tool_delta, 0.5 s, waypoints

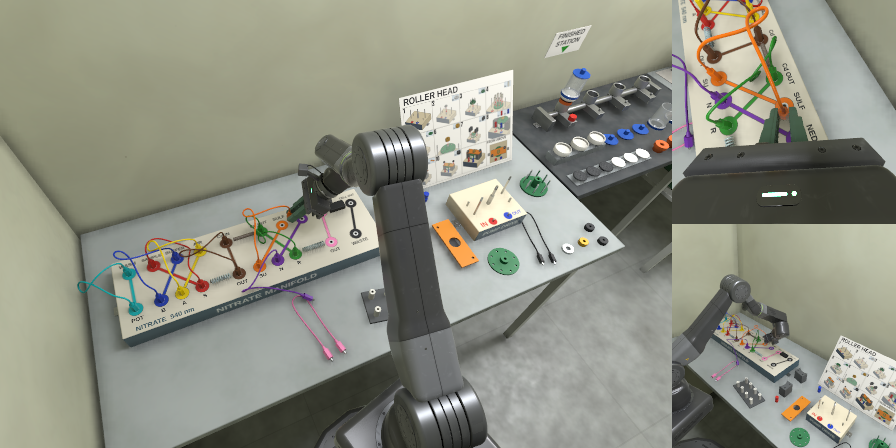R -75 912 714, -66 74 -12, -16 1 99, 14. Base. Camera 1009, 4 80 60, 100 -5 0

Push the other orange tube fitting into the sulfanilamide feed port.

R512499517500500500486 B500500500
